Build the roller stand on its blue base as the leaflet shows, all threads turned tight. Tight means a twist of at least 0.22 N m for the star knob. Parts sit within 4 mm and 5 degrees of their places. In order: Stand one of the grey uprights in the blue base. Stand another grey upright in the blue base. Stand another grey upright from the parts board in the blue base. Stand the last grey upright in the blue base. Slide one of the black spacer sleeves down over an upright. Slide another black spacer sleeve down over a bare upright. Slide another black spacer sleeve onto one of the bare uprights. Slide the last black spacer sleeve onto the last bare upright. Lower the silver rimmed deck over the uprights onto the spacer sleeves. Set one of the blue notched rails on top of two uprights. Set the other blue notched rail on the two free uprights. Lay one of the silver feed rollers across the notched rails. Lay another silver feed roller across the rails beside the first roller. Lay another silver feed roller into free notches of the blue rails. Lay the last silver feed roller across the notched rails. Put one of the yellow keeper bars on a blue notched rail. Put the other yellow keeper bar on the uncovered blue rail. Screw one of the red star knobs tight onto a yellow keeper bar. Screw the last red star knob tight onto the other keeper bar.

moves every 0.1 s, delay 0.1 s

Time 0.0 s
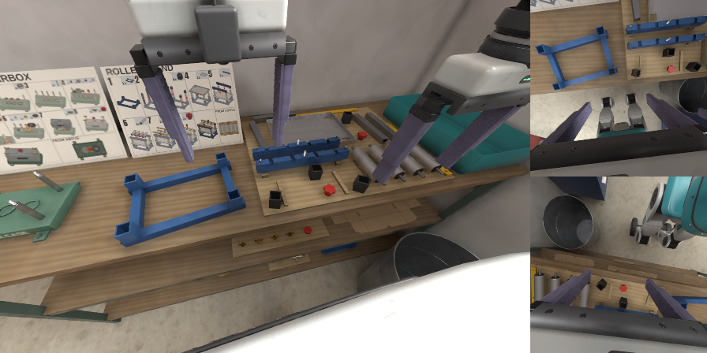C548 R564558304500600500403500474128e626507265 L486546304500600500597500526128e421492270 E485548

hold
R500497500 L500497500
R500490500e500491500 L500490500e500491500
R500482500e500482500 L500482500e500482500
R500477500e500477500 L500477500e500477500
R500475500e499476499 L500475500e501477500
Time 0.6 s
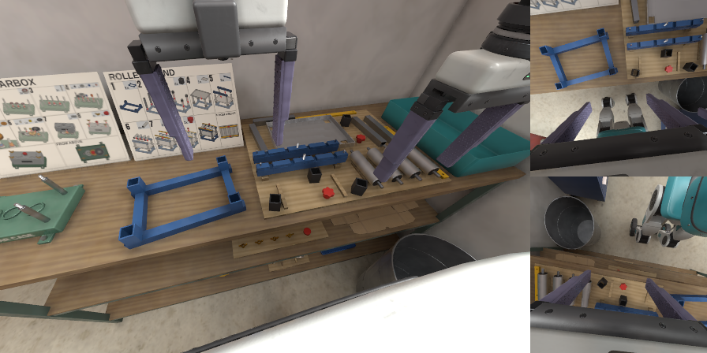C548 R564557304500600500403500474128e626508265 L486545304500600500597500526128e421493270 E485548

R500476500e499477500 L500476500e501478500
R500481500e500480500 L500481500e499480500
R500488500e501485501 L500488500e498483501
hold
hold
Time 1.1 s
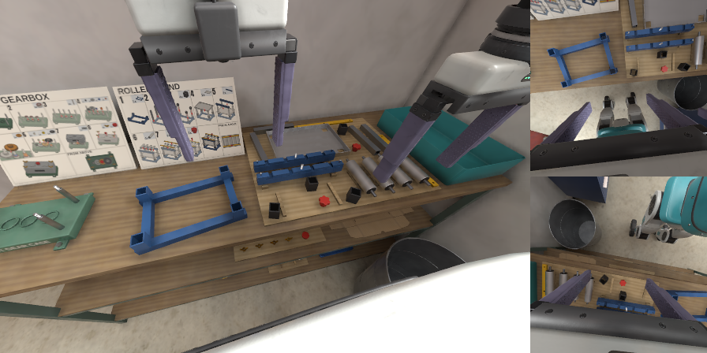C548 R564558304500600500403500474128e626508265 L486546304500600500597500526128e421492270 E485548

hold
L500499500
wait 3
R501500500
R502500501500501501500
R503500501500502502500e502503496
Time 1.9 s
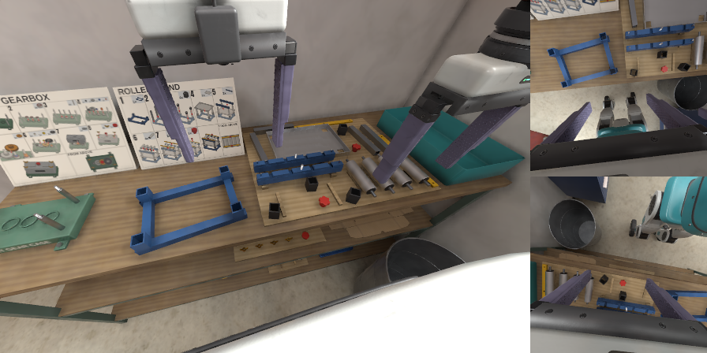C548 R564558304500600500403500474128e626508265 L486546304500600500597500526128e421492270 E485548

R503500501500503502500e503502494
R503500501500503502500e503504495
R504500501500503503500e504507495
R505500502499503504500e505508494
R505501502499503504500e504508495
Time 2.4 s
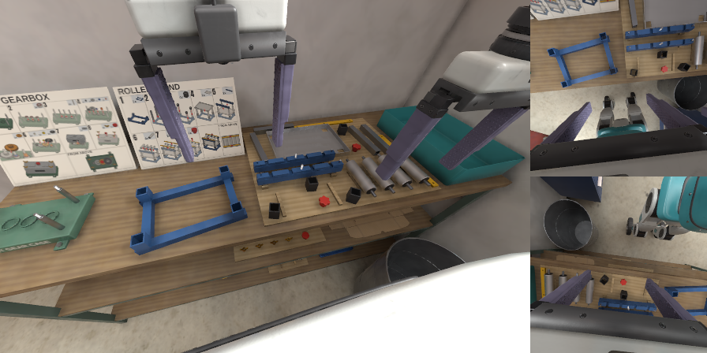C548 R566558305495600500402496479128e628510262 L486546304500600500597500526128e421492270 E485548

R504501502499503504500e505510495
R503501502500503505500e504511495
R503502502499504505500e505512495
R503503502499503505500e504513497
R502503503499502506500e504514497
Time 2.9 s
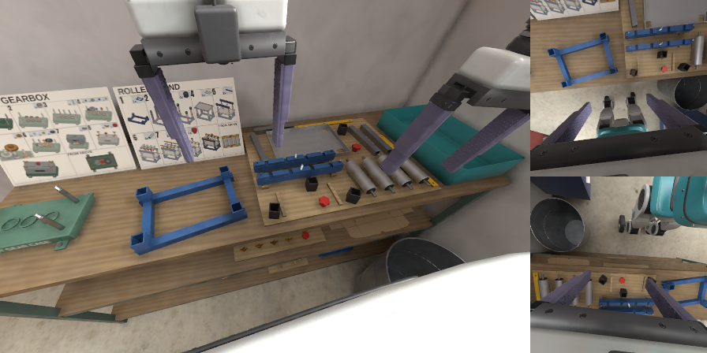C548 R568559306486599499402486485128e631517259 L486546304500600500597500526128e421492270 E485548

R500503503499502506500e504516498
R498503504498502506500e503515501
R497504504498501506500
R495504504498500507500e502516503
R493504504499499507500e500516507
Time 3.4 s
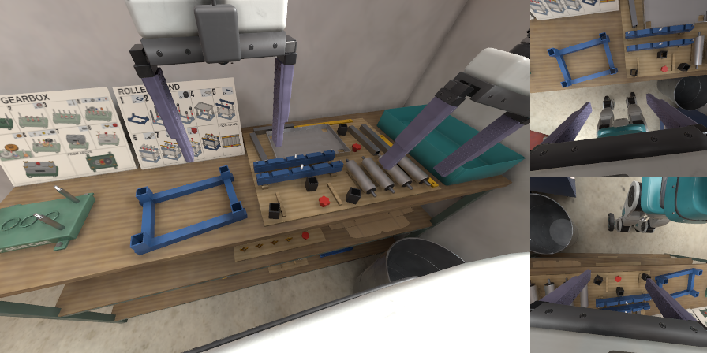C548 R568561308474597497404474489128e632525259 L486546304500600500597500526128e421492270 E485548

R492504505499498506500e499514510
R490503505498498505500e498514512
R489503506498497504500e497513514
R488502506499496504500e496511515
R487501506499496503500e495507515 Le500499499
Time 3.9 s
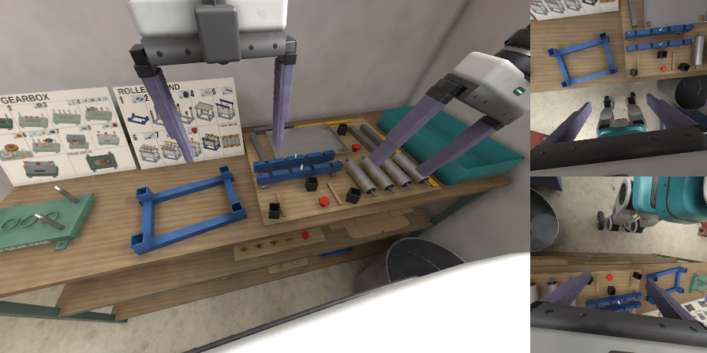C548 R563562311464593493408463487128e632533265 L486546304500600500597500526128e421492270 E485548

R486500506499496502500e494505516
R485498507499495501500e492501519 Le500499499
R486499507500494500500e492498519
R487498506500495499500e492495516 Le500499499
R489498505500495498500e492493514
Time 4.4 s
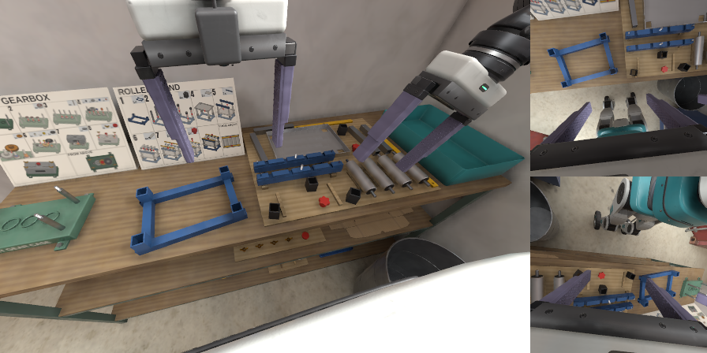C548 R556563314462592488411460479128e628535274 L486546304500600500597500526128e421491270 E485548

R490496506501495498500e492490514 Le500504501
R492496507501496497500e492487512
R494495507502497495500e492485511
R495495506502497494500e492483510
R497494506502497494500e492483509
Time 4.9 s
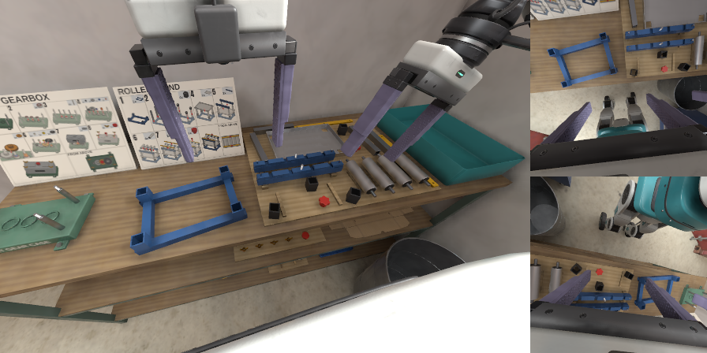C548 R551560317468594486411466471128e623529282 L486546304500600500597500526128e421492270 E485548

R500493507502498494500e493482506
R502493507503499494500e493481504
R503493507503500494500e494481502
R505493507503501493500e494481501
R506492506503501493500e495481499
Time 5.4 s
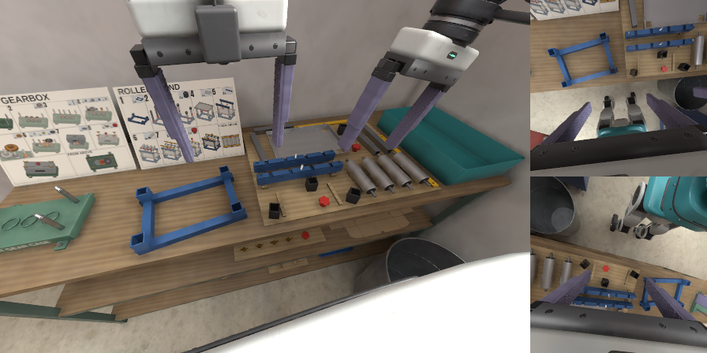C548 R551557321480597489408478467128e619519285 L486546304500600500597500526128e421492270 E485548

R507492506503501494500e495481497
R508492506503502495500e496483496
R508491505503502495500e496485496
R509492504502502495500e496485496
R509493504502502495500e497487496
